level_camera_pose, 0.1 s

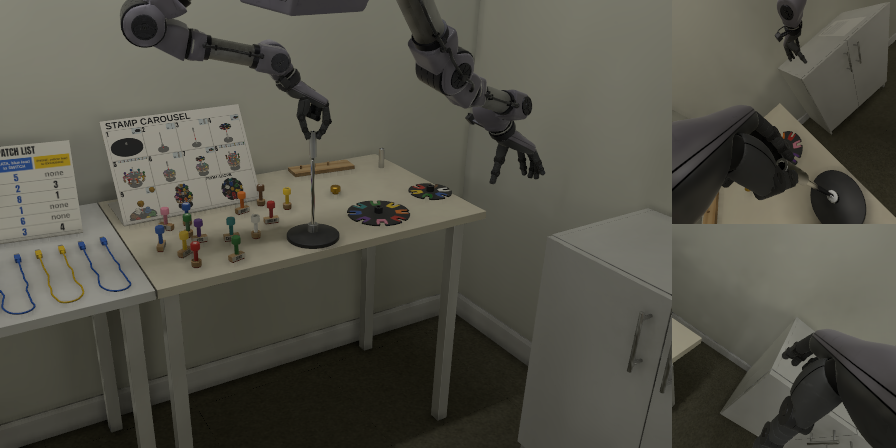R 457 617 1702, 0 100 0, 87 0 50, 96, tips 15 -12 123, 26 105 124, 5 106 125, -16 106 122, -40 102 103. L -52 514 1719, -1 100 -4, -94 -2 -34, 12, tips 15 -32 124, 21 -58 125, 5 -60 124, -12 -42 57, -28 -40 52. Base. Camera 1608, 0 41 91, 100 -1 0
R614654676500600500587500550096t500500500i500500500m500500500r500500500l500500500 L487629680499600496406498466012t500500500i500500500m500500500r500500500l500500500 B500500500

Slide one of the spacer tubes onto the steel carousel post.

L487632680499600496406498466000t500494498i500502499m500504498l500501500
